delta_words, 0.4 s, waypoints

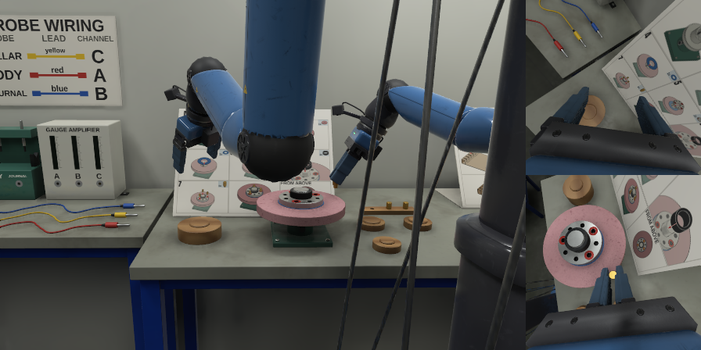R 178 253 954, -52 85 3, 7 1 100, 12. L -153 206 938, -21 84 50, 72 -22 66, 84. Base. Camera 379, 0 25 97, 100 -1 0

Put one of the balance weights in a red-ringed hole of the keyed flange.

R left 46 up 4 near 38 ccw 14 tipleft 3 close 5 L right 0 B500500500
